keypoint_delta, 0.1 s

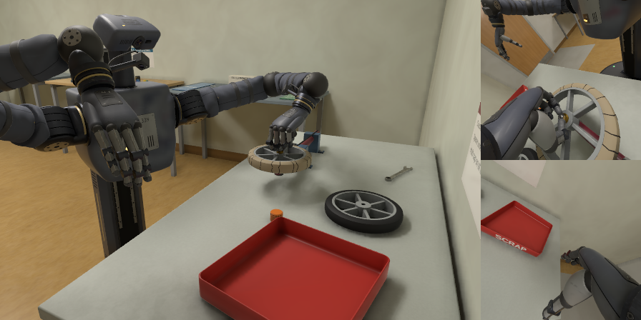R -196 213 547, 0 100 0, 67 0 -75, 96, tips 15 -12 123, 21 106 124, 4 106 125, -13 107 122, -28 104 102. L 118 321 942, -4 100 -2, 81 5 58, 2, tips 17 -33 106, 18 -57 108, 7 -45 65, -10 -42 58, -22 -41 52. Base. Camera 434, 0 35 94, 100 0 0

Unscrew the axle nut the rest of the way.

R500500500500500501500499501t500500500i500500500r500500500l500500500 L498500504495500497514500492t500496498i501506497m500500499r500499499l500500500 B500500500
